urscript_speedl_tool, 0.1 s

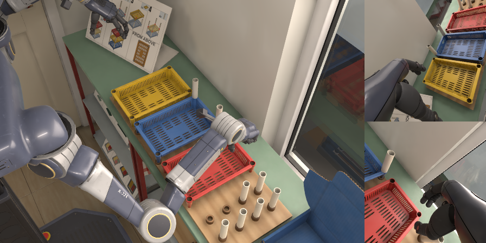R 172 1021 730, 0 100 0, 61 0 79, 38, tips 15 20 124, 24 73 125, 6 73 126, -10 40 66, -21 39 59. L -265 887 1114, 0 100 0, -99 0 14, 96, tips 15 12 123, 24 -105 124, 6 -106 125, -10 -40 66, -21 -39 60. Base. Camera 1215, 0 78 63, 100 0 0

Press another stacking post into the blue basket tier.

speedl(in_tool([-0.186, -0.149, 0.005, -0.01, -0.03, 0.07]), a=5) # right
rq_move(153) # right
set_thumb([0.000, 0.000, 0.000]) # right
set_index([0.000, 0.000, 0.000]) # right
set_middle([0.000, 0.000, 0.000]) # right
set_ring([0.000, 0.000, 0.000]) # right
set_little([0.000, 0.000, 0.000]) # right
speedl(in_tool([0.000, 0.000, 0.000, 0.00, 0.00, 0.00]), a=5) # left
rq_move(0) # left
set_thumb([0.000, 0.000, 0.000]) # left
set_index([0.000, 0.000, 0.000]) # left
set_middle([0.000, 0.000, 0.000]) # left
set_ring([0.000, 0.000, 0.000]) # left
set_little([0.000, 0.000, 0.000]) # left
set_base([0.000, 0.000, 0.00])
